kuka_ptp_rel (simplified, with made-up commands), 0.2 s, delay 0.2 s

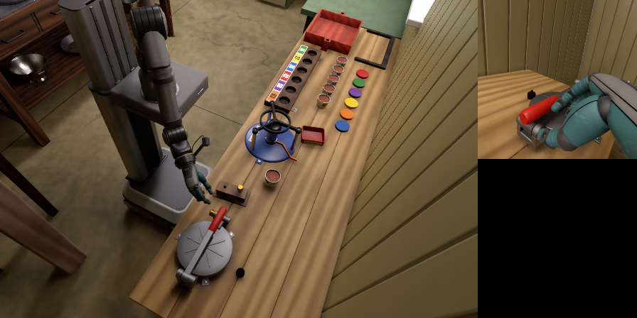R joints 46 31 1 123 -10 -40 48, 465 -323 98, 70 0 -72, 29 -91 29, 17, tips 12 19 104, 13 60 105, 6 37 62. Torso joints 588. Base. Camera 690 -690 908, -21 54 -82, 90 44 6

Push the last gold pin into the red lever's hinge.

PTP_REL {A1 -2.58, A2 -0.08, A3 -1.78, A4 -0.58, A5 -4.86, A6 -0.98, A7 -8.48}
GRIP(17.0)
